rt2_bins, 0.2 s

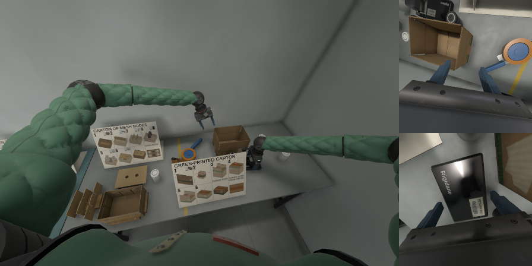R 672 -323 828, 0 0 -100, 99 14 0, 110. L 795 1 1040, -9 -37 -93, -21 92 -34, 66. Base. Camera 146 4 1673, 67 6 -74, 9 -100 0

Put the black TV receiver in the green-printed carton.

0 128 128 112 128 128 128 0 128 128 128 128 128 128 101 128 128 128
